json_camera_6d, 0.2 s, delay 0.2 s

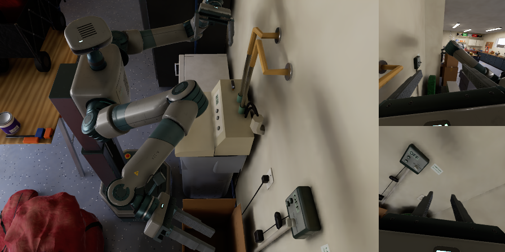R 51 298 703, 86 50 8, -8 29 -95, 57. L 94 -340 1053, -6 87 -49, -98 -15 -16, 128. Camera 2288, 0 -55 -84
{"right": {"position": [0.051, 0.298, 0.703], "rotation": [0.495, -0.817, -0.295, -0.083, 0.294, -0.952], "gripper": 0.057}, "left": {"position": [0.094, -0.340, 1.053], "rotation": [0.212, -0.465, -0.859, -0.976, -0.153, -0.158], "gripper": 0.128}}

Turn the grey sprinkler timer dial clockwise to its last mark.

{"right": {"position": [0.121, 0.315, 0.776], "rotation": [0.269, -0.962, -0.055, 0.088, 0.081, -0.993], "gripper": 0.046}, "left": {"position": [0.095, -0.340, 1.053], "rotation": [0.212, -0.466, -0.859, -0.976, -0.153, -0.157], "gripper": 0.128}}
